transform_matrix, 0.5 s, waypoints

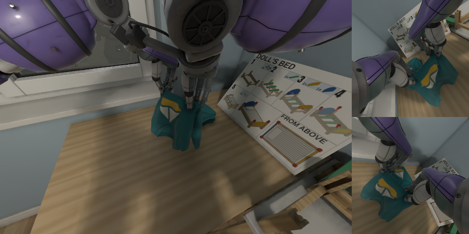R 452 -113 999, 1 1 -100, 83 -56 0, 2, tips 17 33 125, 22 50 126, 7 52 126, -12 47 121. L 533 -55 999, 0 0 -100, -28 96 0, 2, tips 14 -34 125, 22 -51 126, 4 -52 126, -13 -47 121. Base. Head -12 42. Camera 201 -17 1186, 72 -15 -67, -20 -98 0
right matrix: 0.564 0.826 0.006 0.452 0.826 -0.564 0.009 -0.113 0.011 0.000 -1.000 0.999; gripper: 0.002; thumb: 0.017 0.033 0.125; index: 0.022 0.050 0.126; middle: 0.007 0.052 0.126; ring: -0.012 0.047 0.121
left matrix: -0.960 -0.281 -0.001 0.533 -0.281 0.960 0.003 -0.055 0.000 0.003 -1.000 0.999; gripper: 0.002; thumb: 0.014 -0.034 0.125; index: 0.022 -0.051 0.126; middle: 0.004 -0.052 0.126; ring: -0.013 -0.047 0.121
base: 0.000 0.000 0.000
head: -0.201 0.740

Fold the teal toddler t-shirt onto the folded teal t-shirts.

right matrix: 0.355 0.935 -0.014 0.448 0.934 -0.355 0.028 -0.151 0.021 -0.023 -1.000 1.003; gripper: 0.000; thumb: 0.020 0.073 0.106; index: 0.018 0.027 0.114; middle: 0.005 0.039 0.120
left matrix: -0.870 -0.493 -0.020 0.515 -0.494 0.869 0.018 -0.076 0.009 0.025 -1.000 1.002; gripper: 0.000; thumb: 0.020 -0.074 0.105; index: 0.018 -0.027 0.114; middle: 0.005 -0.039 0.119
